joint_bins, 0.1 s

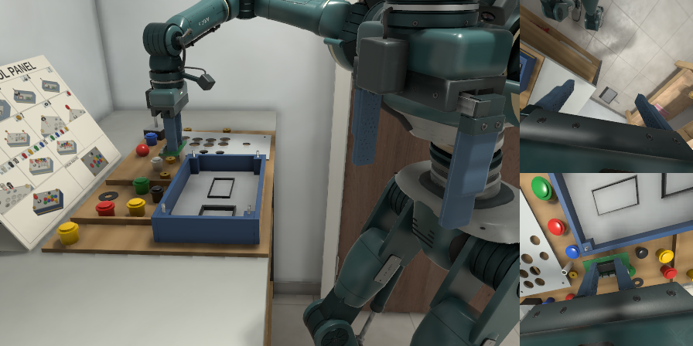R joints 110 53 -118 102 -80 76 -112, 462 -275 107, 0 0 -100, 40 92 0, 29. L joints 107 71 -80 124 -70 109 -123, 334 289 255, 0 0 -100, 0 100 0, 110. Torso joints 407. Base. Camera 546 537 401, -29 -86 -42, -95 32 -1

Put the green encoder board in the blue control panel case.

128 126 127 142 123 125 143 1 128 128 128 128 128 128 128 255 128 128 128 128
